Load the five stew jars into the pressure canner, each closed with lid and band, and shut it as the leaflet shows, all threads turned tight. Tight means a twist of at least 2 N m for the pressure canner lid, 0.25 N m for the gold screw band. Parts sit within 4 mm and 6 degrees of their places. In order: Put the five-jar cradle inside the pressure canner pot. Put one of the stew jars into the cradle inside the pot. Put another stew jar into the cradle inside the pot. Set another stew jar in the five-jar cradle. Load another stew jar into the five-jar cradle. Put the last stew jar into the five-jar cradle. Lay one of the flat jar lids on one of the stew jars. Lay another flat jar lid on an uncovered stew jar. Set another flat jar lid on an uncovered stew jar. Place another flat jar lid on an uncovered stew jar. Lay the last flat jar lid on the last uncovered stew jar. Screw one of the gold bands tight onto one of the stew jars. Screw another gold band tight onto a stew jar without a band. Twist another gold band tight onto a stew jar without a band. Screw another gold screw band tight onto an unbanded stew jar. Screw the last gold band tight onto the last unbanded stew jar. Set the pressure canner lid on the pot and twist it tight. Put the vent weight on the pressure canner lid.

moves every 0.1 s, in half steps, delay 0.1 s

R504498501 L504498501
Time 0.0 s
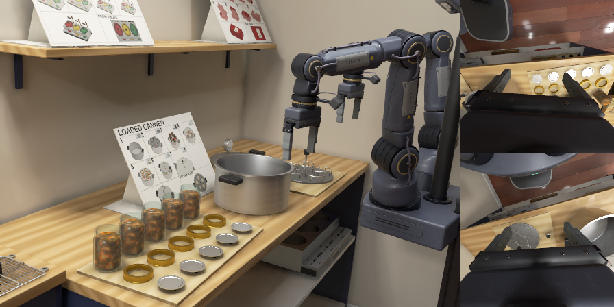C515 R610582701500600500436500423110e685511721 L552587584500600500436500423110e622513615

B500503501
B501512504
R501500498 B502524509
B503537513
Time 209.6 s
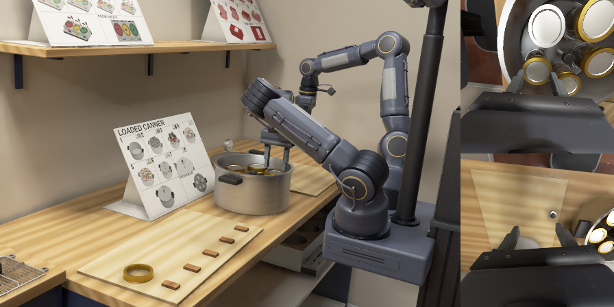C515 R578599735500600500467500406076e637515689 L547622674500600500404500527053e526551600

L501498496500390500500e517478499
L501498498500392500500
L501498498500394500500
L501498498500404500500e516478501
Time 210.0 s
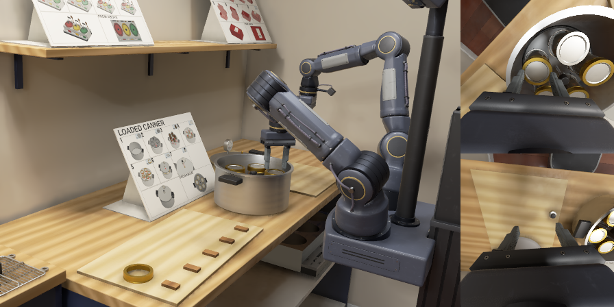C515 R578599735500600500467500406076e637516689 L547622674500600500413500451053e531545600

L501502496500422500500
L501510496500454500500
L501520498500482500500
L501524498
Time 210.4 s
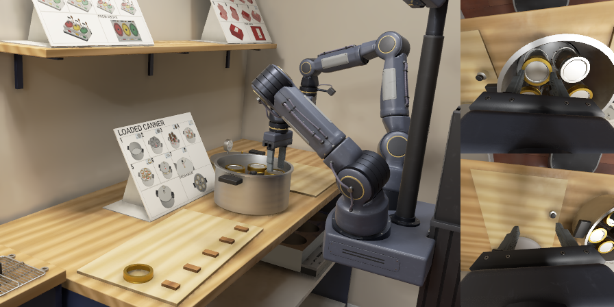C515 R578599735500600500467500406076e637516689 L547624674500600499437500422053e532544601

L501520498
L499524496
L499530496500506500500
L499532496500532500500
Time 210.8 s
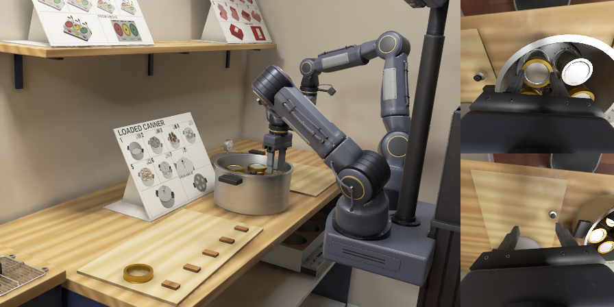C515 R579599735500600500467500406076e637515690 L547625674500600500436500423053e532544601

L499532496498562499500e478532503
L499532496498588499500e472540503
L499532496498604499500e470542503
L499532496498610499500e472540501
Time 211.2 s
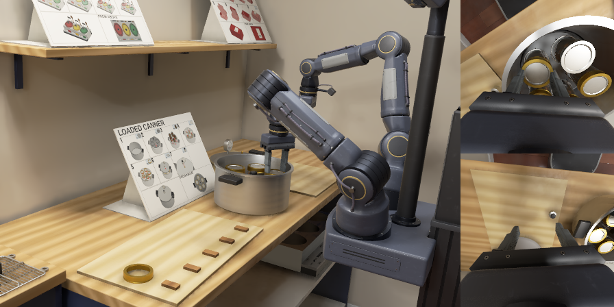C515 R579599735500600500467500406076e637515690 L547625674500600500402500479053e528548600

L499532496498612499500e474542502
L499532496498610499500e477540501
L499532496498612499500e478540503
L499532496500610500500e478540503
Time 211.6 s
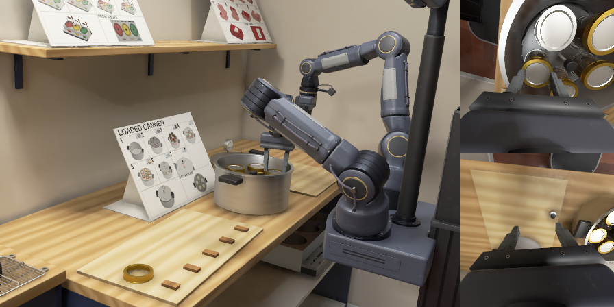C515 R579599735500600500467500406076e637516690 L547625674500600500416500555053e525554600

L499532496500610500500e480540504
L499532496499610502500e482540505
L499532496499610502500e482542505
L499532496500612500500e482540503
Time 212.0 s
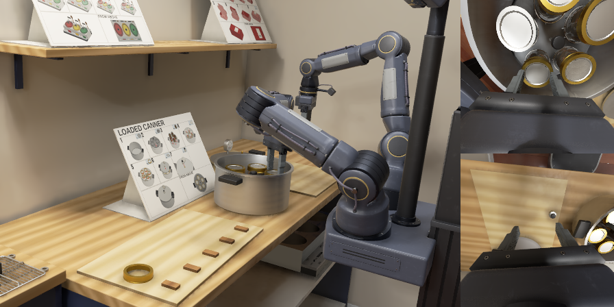C515 R579599735500600500467500406076e637516690 L547625674500600500469500595053e522559600

L499532496500612500500e483538501
L499532496500612500500e485538501
L499532496500608500500e485538501
L497532495500598500500e485536499
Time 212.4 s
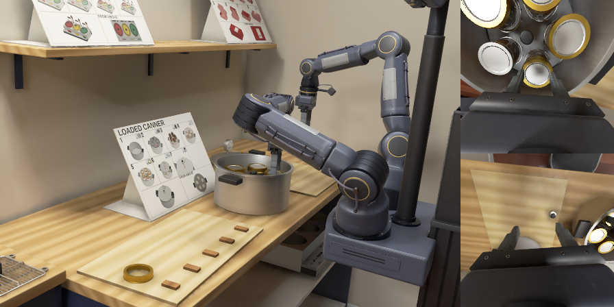C515 R579599735500600500467500406076e637516690 L547626674500600500554500584053e520564601

L497532495500582500500e487532500
L497532495500548500500e490526499
L499532496
hold
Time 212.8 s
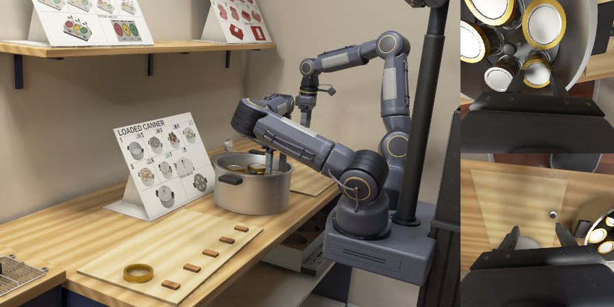C515 R579599735500600500467500406076e637515690 L547626674499600501575500566053e519566601

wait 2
L499514496499504497529
L498490493499502497500
L494452487500496500500
L489418475502484501500e507460473
